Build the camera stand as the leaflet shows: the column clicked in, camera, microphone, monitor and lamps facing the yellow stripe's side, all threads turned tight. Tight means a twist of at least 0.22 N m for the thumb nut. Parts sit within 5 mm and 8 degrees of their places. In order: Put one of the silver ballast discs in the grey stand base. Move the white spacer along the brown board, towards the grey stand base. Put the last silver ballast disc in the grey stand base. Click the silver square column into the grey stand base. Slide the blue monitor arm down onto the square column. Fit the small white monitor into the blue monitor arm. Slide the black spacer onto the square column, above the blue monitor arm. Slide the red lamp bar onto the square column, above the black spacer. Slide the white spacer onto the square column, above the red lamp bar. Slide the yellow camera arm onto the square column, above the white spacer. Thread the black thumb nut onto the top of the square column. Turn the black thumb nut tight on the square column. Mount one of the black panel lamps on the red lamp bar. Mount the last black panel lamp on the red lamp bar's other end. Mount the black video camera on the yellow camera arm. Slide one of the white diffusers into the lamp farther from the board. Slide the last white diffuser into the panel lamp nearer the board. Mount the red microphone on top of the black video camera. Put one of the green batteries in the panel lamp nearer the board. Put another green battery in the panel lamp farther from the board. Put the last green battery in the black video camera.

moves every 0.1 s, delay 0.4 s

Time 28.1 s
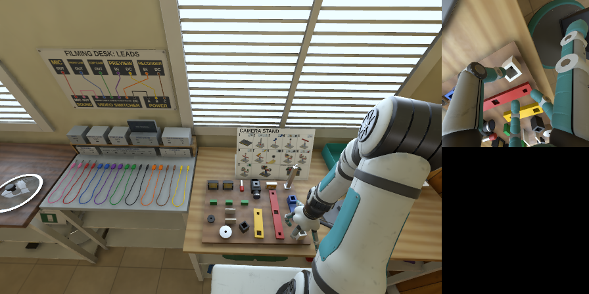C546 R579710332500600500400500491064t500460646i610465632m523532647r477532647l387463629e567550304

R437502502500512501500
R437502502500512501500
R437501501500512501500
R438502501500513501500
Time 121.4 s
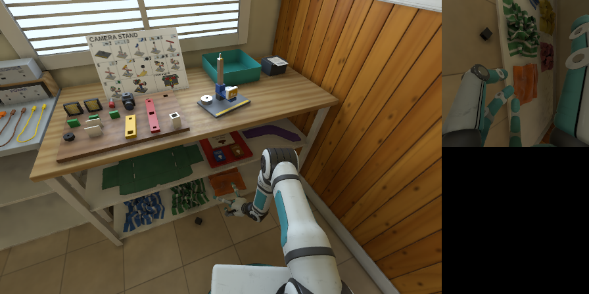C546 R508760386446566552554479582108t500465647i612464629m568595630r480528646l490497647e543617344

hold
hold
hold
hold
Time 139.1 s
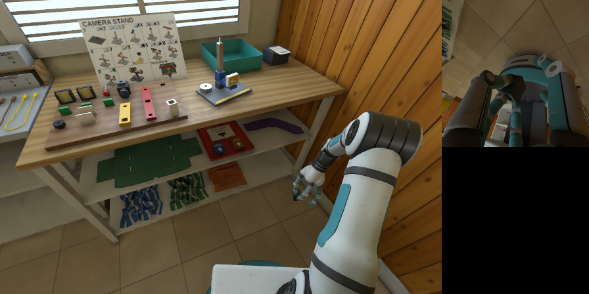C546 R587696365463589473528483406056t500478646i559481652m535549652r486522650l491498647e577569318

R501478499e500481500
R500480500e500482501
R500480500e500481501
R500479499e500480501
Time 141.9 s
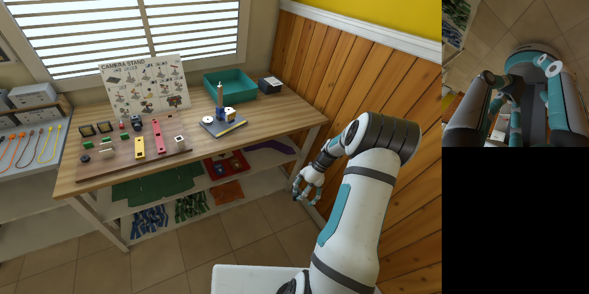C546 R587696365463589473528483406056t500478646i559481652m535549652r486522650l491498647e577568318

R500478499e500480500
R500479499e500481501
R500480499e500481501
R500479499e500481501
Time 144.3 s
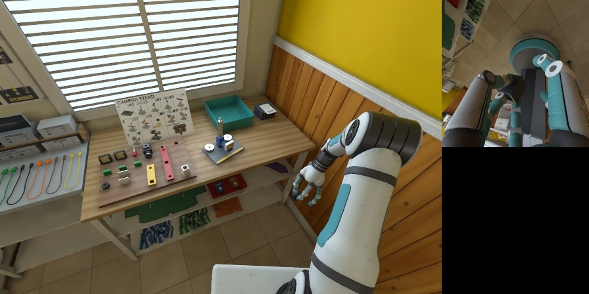C546 R587696365463589473528483406056t500478646i559481652m535549652r486522650l491498647e577569318

R500486499e501486503
R500490500e501490502
R500494499
R500497499
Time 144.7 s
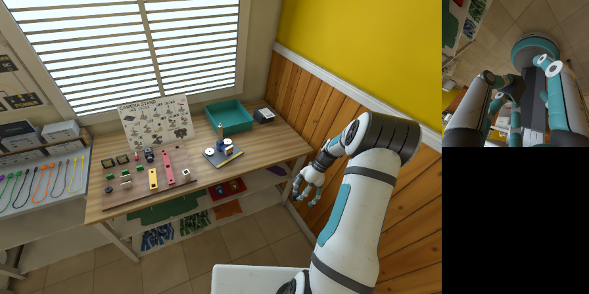C546 R587696365463589473528483406056t500478646i559481652m535549652r486522650l491498647e577568318

hold
hold
hold
B501502501
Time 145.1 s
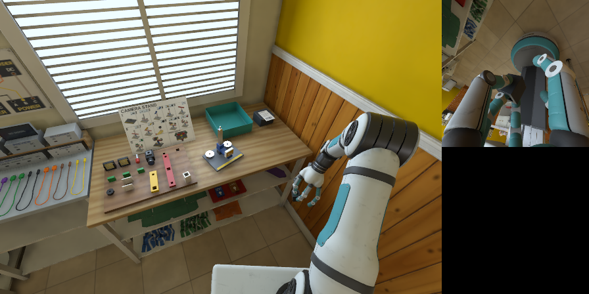C546 R587698365463589473528483406056t500478646i559481652m535549652r486522650l491498647e578569319

B505508506
B511518514
B518530521
B523539528
B527546534
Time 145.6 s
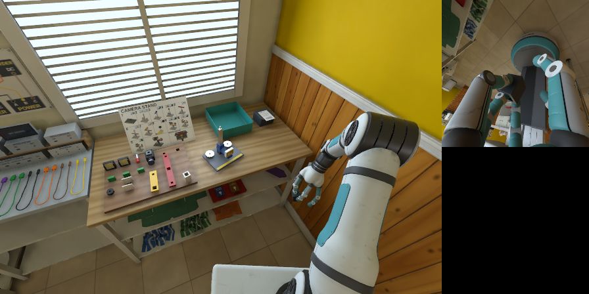C546 R587697365463589473528483406056t500478646i559481652m535549652r486522650l491498647e577569319

B530551537
B531554539
B531554539
B530552538
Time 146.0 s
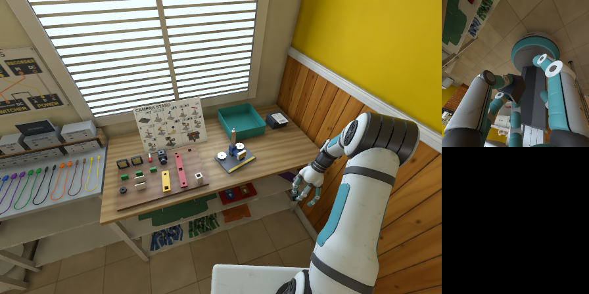C546 R586697366463589473528483406056t500478646i559481652m535549652r486522650l491498647e576569319

R500498498 B527547535
B523540530
B518531523
B513521515
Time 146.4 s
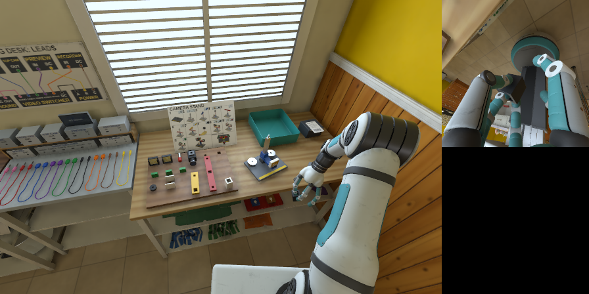C546 R587697365463589473528483406056t500478646i559481652m535549652r486522650l491498647e578569318

B507510508
B504504503
B509504503
B518509506
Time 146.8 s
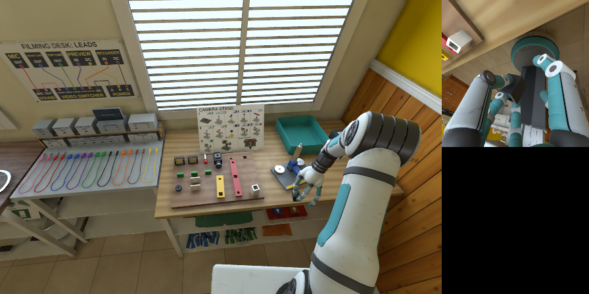C546 R587697364464589472528482406056t500478646i559481652m535549652r486522650l491498647e577568319

B527514508
B534518510
B540521513
B543524515
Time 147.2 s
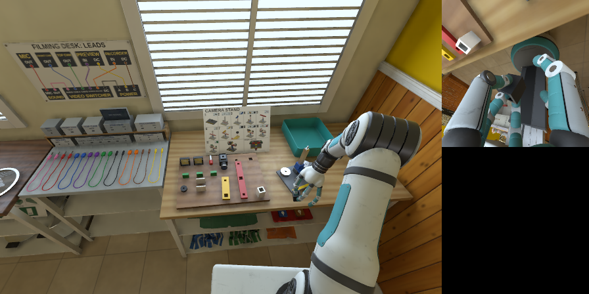C545 R587697365463589473528483406056t500478646i559481652m535549652r486522650l491498647e577568320

B545525515
B546525515
B546524515
B543522514
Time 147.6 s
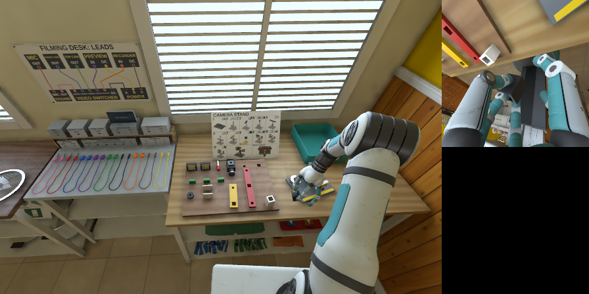C546 R587697366463589473528483406056t500478646i559481652m535549652r486522650l491498647e576569322

B538520512
B533517511
B526514509
B518510506
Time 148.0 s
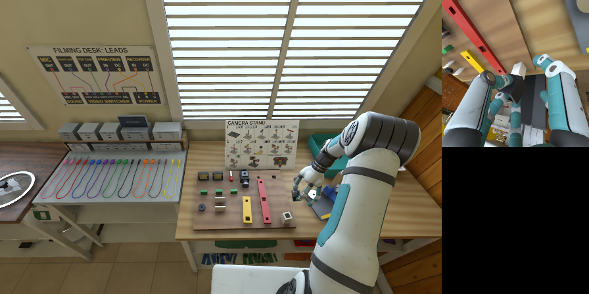C546 R587697365463589473528483406056t500478646i559481652m535549652r486522650l491498647e578568318

B509505503
hold
hold
hold
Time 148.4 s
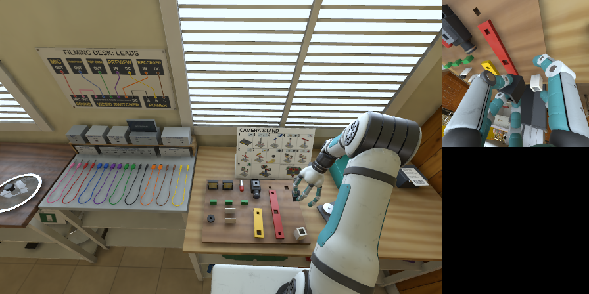C546 R587697364463589473528482406056t500478646i559481652m535549652r486522650l491498647e578568317

hold
hold
hold
hold
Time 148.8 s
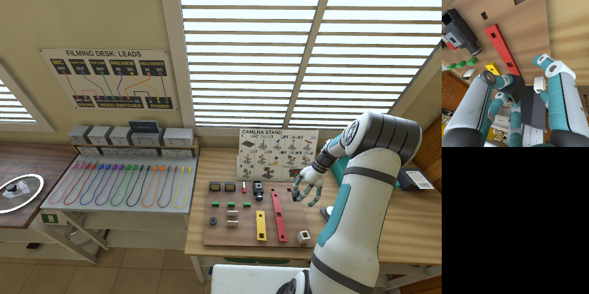C546 R587697365463589473528483406056t500478646i559481652m535549652r486522650l491498647e577568318

R504506499501503500500
R508514499502505500500
R511521499502507500500
R513526498502509500500
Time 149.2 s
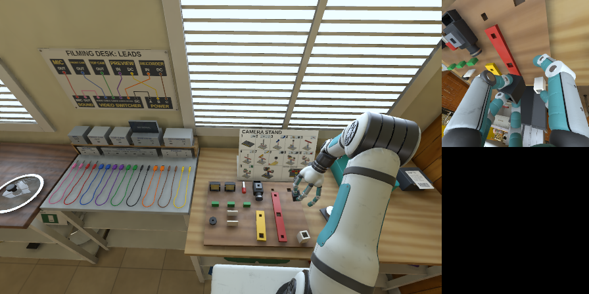C546 R587697365463589473528483406056t500478646i559481652m535549652r486522650l491498647e578568318

R513529498502509500500
R510529499502507500500
R507528499502505500500
R503525499
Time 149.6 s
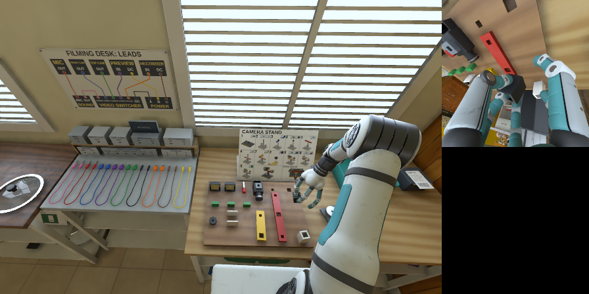C546 R590703365461589477522484404056t500478646i559481652m535549652r486522650l491498647e581572319

R501518499501501499500
R500512499
R500508499
R500506499
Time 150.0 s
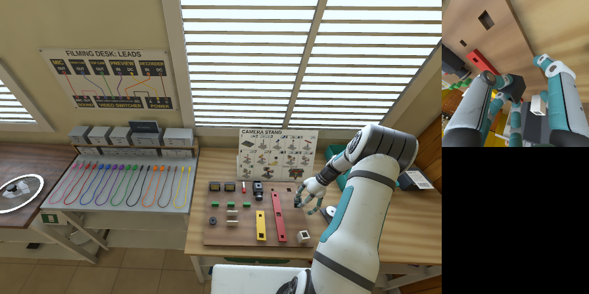C546 R594714365459590483512486402056t500478646i559481652m535549652r486522650l491498647e587580322

hold
hold
hold
hold
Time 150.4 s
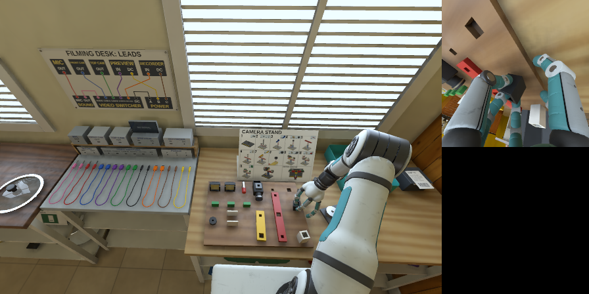C546 R595723365459590484510487401056t500478646i559481652m535549652r486522650l491498647e588584323

hold
hold
R499499498
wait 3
Rt500487499i507498497m504506497r495508500l500498500
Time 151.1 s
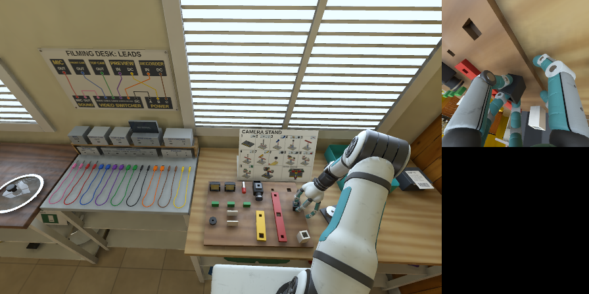C546 R595724365459590484510487401056t500478646i559481652m535549652r486522650l491498647e588585324

Rt500490497r495506499l500496500
Rt500490497i506498497m504506497l500496500
Rt500489499i501500498m501501497r495506500l500499500
Rt500494502i498500498m499498498r498503501l500501500
Rt500497503i496501498m498497498r499501501l500502500
